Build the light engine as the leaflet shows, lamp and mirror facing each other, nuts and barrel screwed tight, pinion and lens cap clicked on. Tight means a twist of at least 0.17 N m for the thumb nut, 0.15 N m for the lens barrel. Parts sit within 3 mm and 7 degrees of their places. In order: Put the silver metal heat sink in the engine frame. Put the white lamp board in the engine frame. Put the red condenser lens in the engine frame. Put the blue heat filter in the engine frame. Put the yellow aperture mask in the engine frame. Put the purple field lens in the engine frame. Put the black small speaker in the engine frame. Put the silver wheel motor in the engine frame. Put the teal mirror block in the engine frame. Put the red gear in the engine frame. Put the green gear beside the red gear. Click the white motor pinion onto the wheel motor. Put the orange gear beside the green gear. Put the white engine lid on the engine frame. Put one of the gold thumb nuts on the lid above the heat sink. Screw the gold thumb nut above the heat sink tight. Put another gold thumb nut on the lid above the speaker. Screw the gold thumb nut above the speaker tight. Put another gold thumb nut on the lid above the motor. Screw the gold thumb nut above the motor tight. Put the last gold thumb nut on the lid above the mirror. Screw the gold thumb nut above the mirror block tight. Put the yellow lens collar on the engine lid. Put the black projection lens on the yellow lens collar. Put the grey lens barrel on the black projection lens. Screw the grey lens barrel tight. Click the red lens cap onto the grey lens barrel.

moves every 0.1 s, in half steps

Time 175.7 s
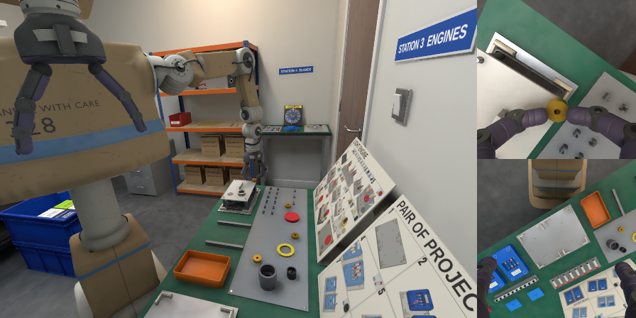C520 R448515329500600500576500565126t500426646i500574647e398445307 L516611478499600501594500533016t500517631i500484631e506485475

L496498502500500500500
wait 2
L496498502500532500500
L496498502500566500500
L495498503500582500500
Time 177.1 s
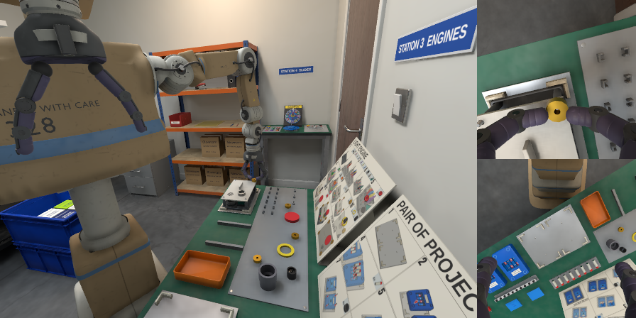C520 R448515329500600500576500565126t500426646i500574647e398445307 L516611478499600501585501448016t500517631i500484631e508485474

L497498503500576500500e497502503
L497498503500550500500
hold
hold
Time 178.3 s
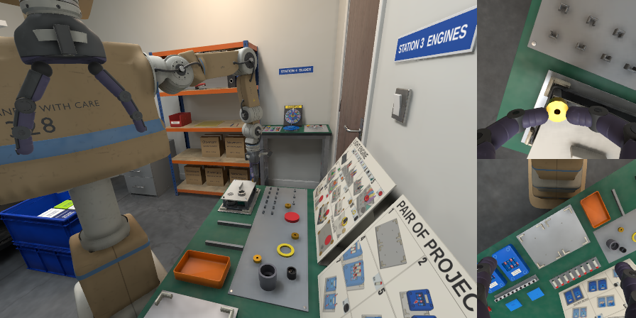C520 R448515329500600500576500565126t500426646i500574647e398445307 L516611478499600501513501401016t500518631i500484631e508485474

hold
hold
L497498500500532500500
L499498502500564500500
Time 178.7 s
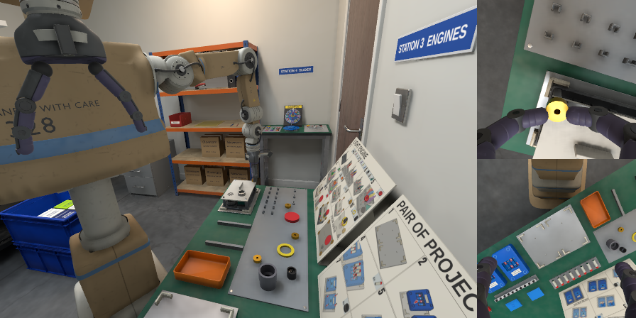C520 R448515329500600500576500565126t500426646i500574647e398445307 L516611478499600501497501400016t500517631i500484631e508485473

L499498502500582500500
L497498500500576500500
L497498500500548500500
hold
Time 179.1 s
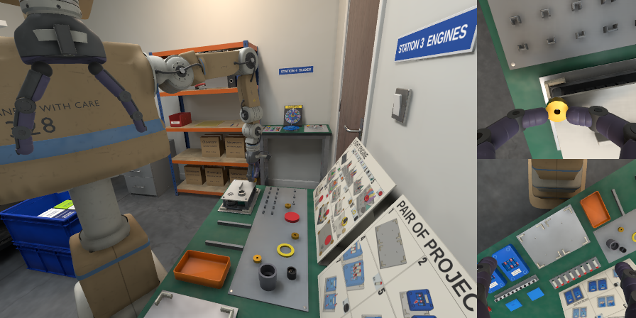C520 R448515329500600500576500565126t500426646i500574647e398445307 L516611478499600501456501410016t500517631i500484631e509485473

L497498500500504500500
hold
hold
L497498500498518499500
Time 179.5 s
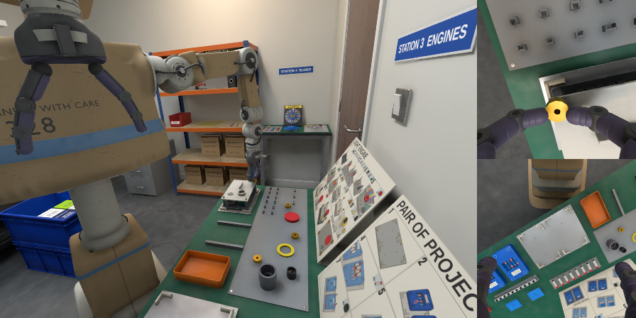C520 R448515329500600500576500565126t500426646i500574647e398445307 L516611478499600501454501411016t500517631i500484631e509485473

L497498500498534499500
L497498500500528500500
hold
hold
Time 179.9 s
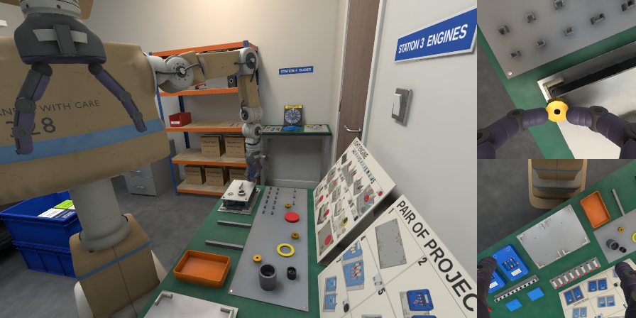C520 R448515329500600500576500565126t500426646i500574647e398445307 L516611478500600501440500420016t500517631i500484631e509485472

L497498500500498500500t500489493i500517489
L497498500500490500500t500496498i500506497
L497498500500456500500t500501500i500499500
L497498500500418500500t500503500i500497500
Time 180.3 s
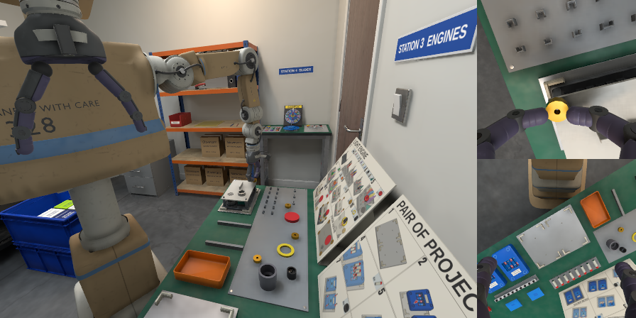C520 R448515329500600500576500565126t500426646i500574647e398445307 L516611478499600501459500409017t500518631i500484631e509485473

L497498500501398498500t500506500i500494500
L496498499501394498500
L496496499501392498500t500501499
L497496500500392500500i500499499e492502509
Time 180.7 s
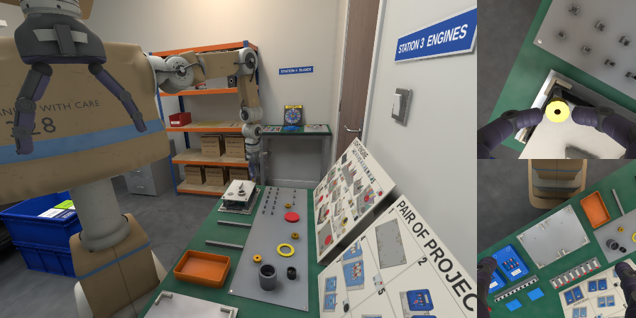C520 R448515329500600500576500565126t500426646i500574647e398445307 L516611478499600501534501406027t500522630i500479631e509485473

L497496500500392500500
L496498499501392498500
L496498499501392498500
L496496499501390498500
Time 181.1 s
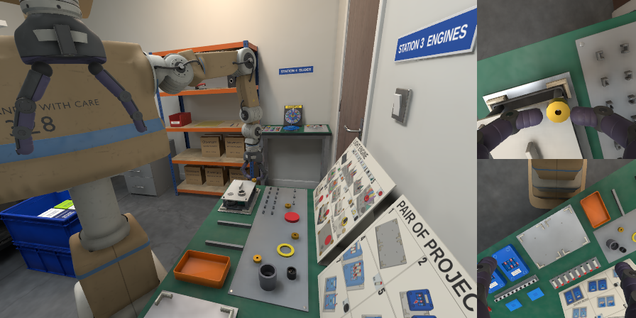C520 R448516329500600500576500565126t500426646i500574647e398445306 L516611478499600501591501458026t500522630i500479630e507485475

L498496499500390500500
L497498500500392500500
L498498499500394500500
L498496499501392498500
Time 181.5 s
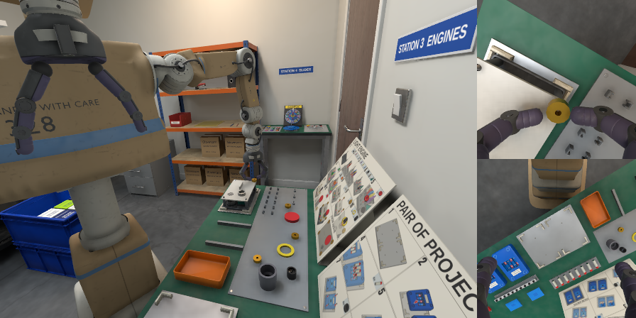C520 R448515329500600500576500565126t500426646i500574647e398445306 L516611478499600500594501535026t500522630i500479630e507485475

L498496499501392498500e494506508
L497496500500392500500
L498496499500390500500
L497498500500400500500
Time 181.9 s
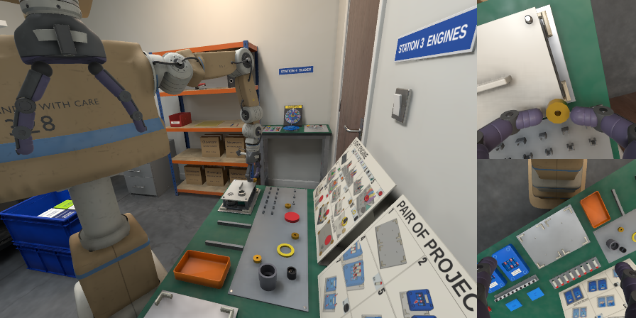C520 R448515329500600500576500565126t500426646i500574647e398445306 L516611478499600501542500591026t500522630i500479630e505485476

L498498499501436498500
L497496500500474500500
L497496500
L497496500500500500500
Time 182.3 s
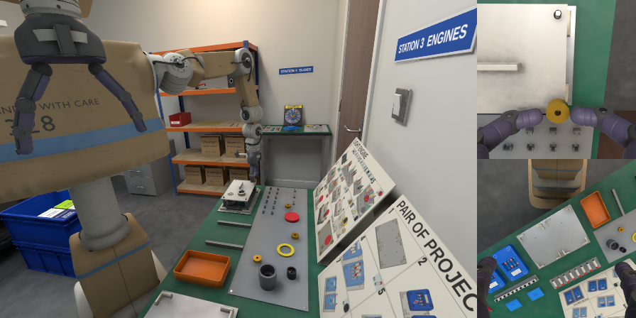C520 R448515329500600500576500565126t500426646i500574647e398445306 L516611478499600500524500597026t500522630i500479630e505485477

hold
hold
L500498500500502500500t500495500i500505500
hold
L498496499500504500500i500505500
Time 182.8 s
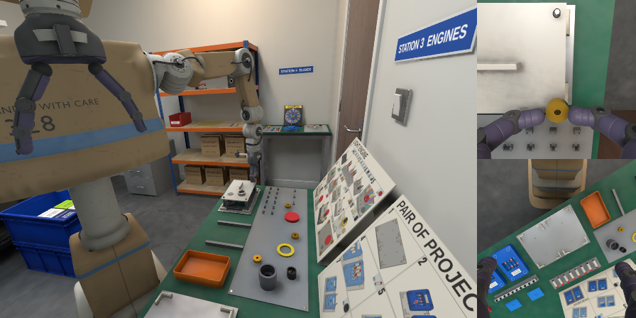C520 R448515329500600500576500565126t500426646i500574647e398445306 L516611478499600501524500597022t500519630i500481630e505485477

L497496497500508500500t500502500i500505500
L496498499498530499500t500500499i500503499
L497498500498550499500t500493496i500511494
L497498503500540500500t500488493i500517489
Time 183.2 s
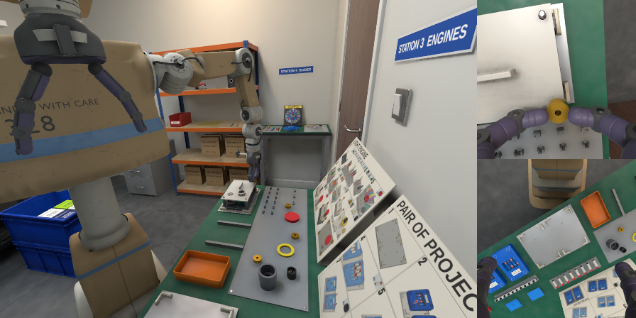C520 R448516329500600500576500565126t500426646i500574647e398445306 L516611478499600500538500592018t500519630i500485631e506485476

L499496502500516500500t500487493i500520487
Lt500486492i500522486
hold
Lt500486492
hold
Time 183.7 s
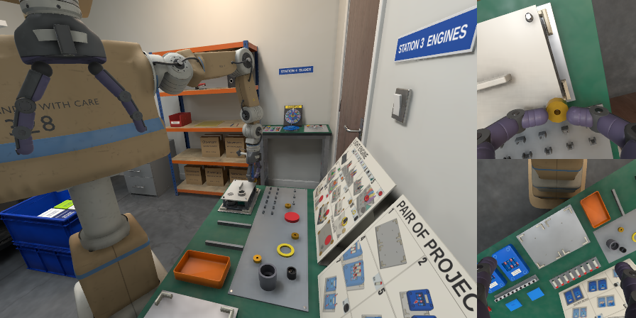C520 R448515329500600500576500565126t500426646i500574647e398445306 L516611478499600500550500587017t500518630i500484631e506485476

L497498500500518500500
L497498500500548500500
L496498502500572500500
L496498502500582500500
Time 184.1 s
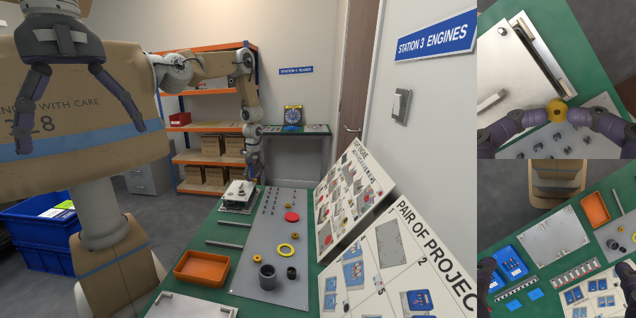C520 R448516329500600500576500565126t500426646i500574647e398445306 L516611478499600501578500562017t500518630i500484631e506485476

L496498502500564500500
L497498500498532499500
hold
L497498500500500500500
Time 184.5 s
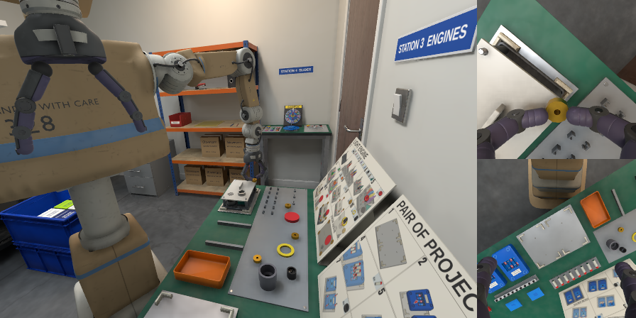C520 R448515329500600500576500565126t500426646i500574647e398445306 L516611478499600500590500544017t500518630i500484631e507485475

hold
hold
L497498500500532500500
L497498500499566502500
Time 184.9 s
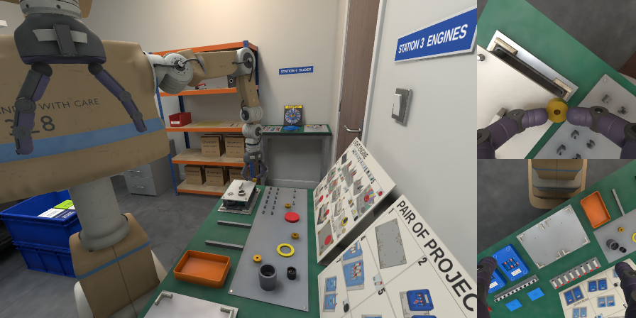C520 R448515329500600500576500565126t500426646i500574647e398445306 L516611478499600501595501530017t500518630i500484631e507485475

L497498500499582502500e499504502
L497498500498576499500
L497498500498550499500
hold
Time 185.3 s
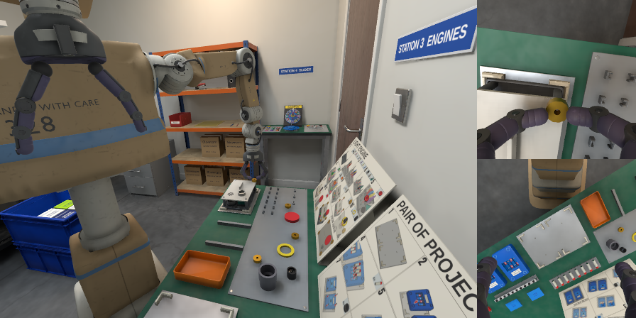C520 R448515329500600500576500565126t500426646i500574647e398445306 L516611478499600500599501486017t500518630i500484631e507485475

hold
hold
L497496500500532500500
L497496500500566500500
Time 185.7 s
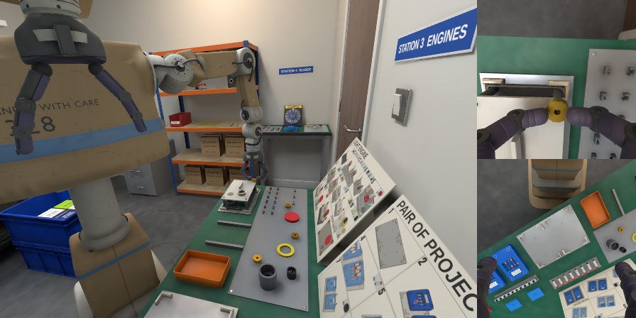C520 R448516329500600500576500565126t500426646i500574647e398445306 L516611478499600500596501471017t500518630i500484631e507485475

L499498502500582500500
L499498502500576500500
L499496502500548500500
hold
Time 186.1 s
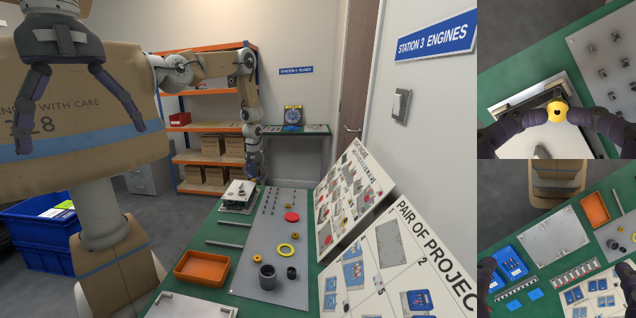C520 R448516329500600500576500565126t500426646i500574647e398445306 L516611478499600501575501434017t500518630i500484631e507485474

hold
L497498500
L497498500500506500500
L497498500499532502500
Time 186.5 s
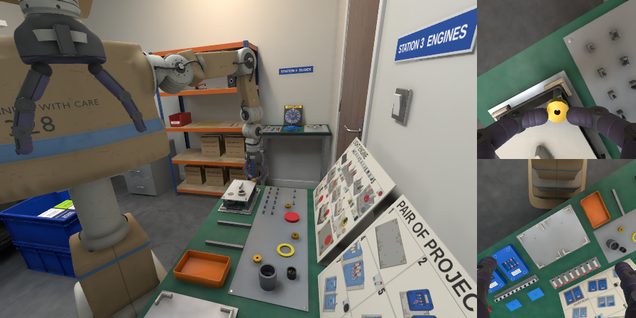C520 R448515329500600500576500565126t500426646i500574647e398445306 L516611478499600501572501430017t500518630i500484631e508485474

L497498500499562502500
L497498500500578500500
L497496500498576499500
L497496500500548500500
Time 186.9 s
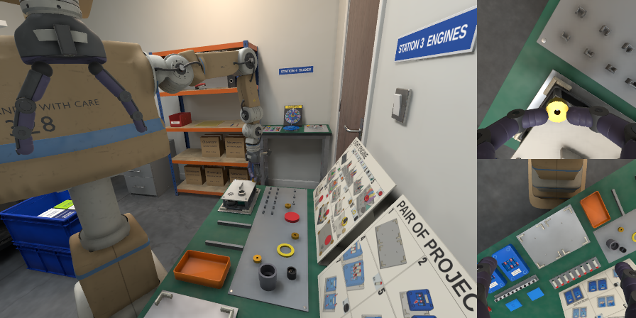C520 R448516329500600500576500565126t500426646i500574647e398445306 L516611478499600500528501404017t500518630i500484631e508485474

L497498500500518500500
hold
hold
L497496500500534500500
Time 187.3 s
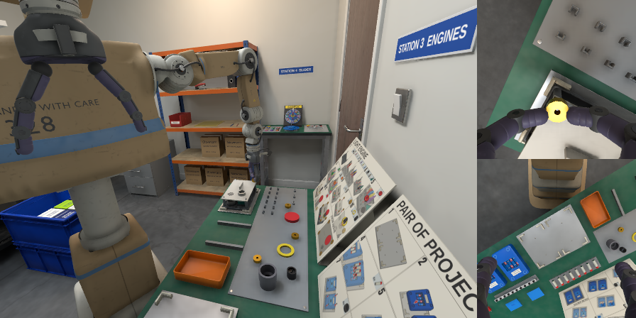C520 R448515329500600500576500565126t500426646i500574647e398445306 L516611478499600501523501403017t500518630i500484631e508485473

L500496500499566502500
L500498500499582502500
L497496500500576500500
L497496500500550500500
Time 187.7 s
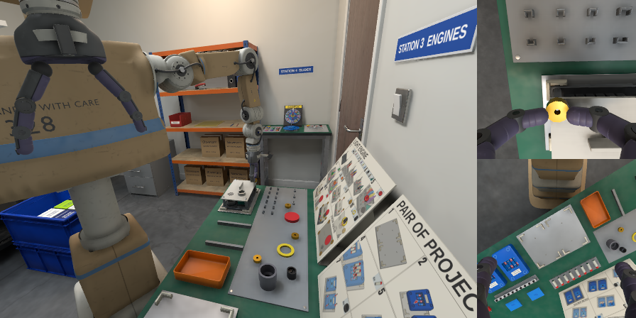C520 R448515329500600500576500565126t500426646i500574647e398445306 L516611478499600501469500405017t500518630i500484631e509485473

L497498500500518500500
hold
hold
L497496500500532500500
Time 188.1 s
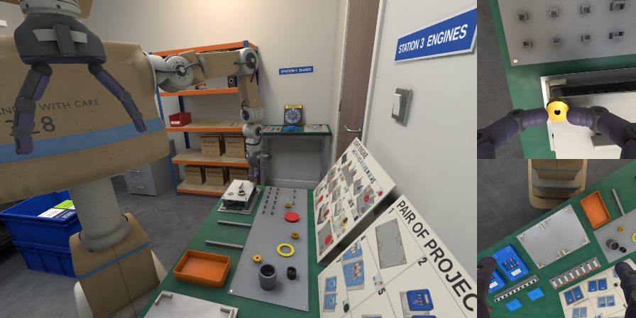C520 R448515329500600500576500565126t500426646i500574647e398445306 L516611478499600501465500406017t500518630i500484631e509485473

L498496499500558500500
L498498499500548500500
hold
L497496500
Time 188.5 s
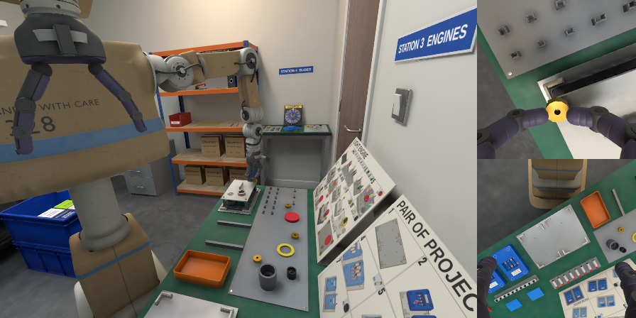C520 R448515329500600500576500565126t500426646i500574647e398445306 L516611478499600501441500419017t500518630i500484631e509485472

hold
Lt500489494i500518490
Lt500496498i500506497
L497496500500492500500t500501500i500499500
L497498500500456500500t500503500i500497500
L497498500500418500500t500505500i500495500e494504508
